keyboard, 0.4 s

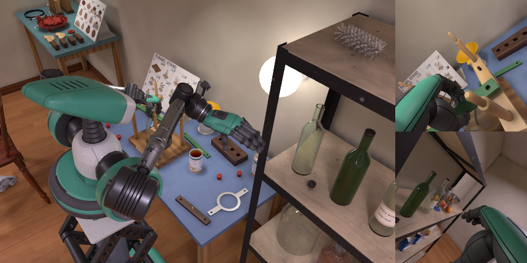R 132 666 699, 44 88 -21, 79 -48 -38, 96, tips 15 -12 123, 21 106 124, 4 106 125, -13 107 122, -28 104 102. L -210 1052 1327, -2 100 9, -69 5 -72, 18, tips 15 -30 124, 23 -64 125, 7 -64 125, -10 -41 58, -21 -40 53. Base. Camera 2045, 0 66 75, 100 -1 0

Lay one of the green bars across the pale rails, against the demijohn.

L> d2 r9 w1 e3 x15 ring -1 -1 0
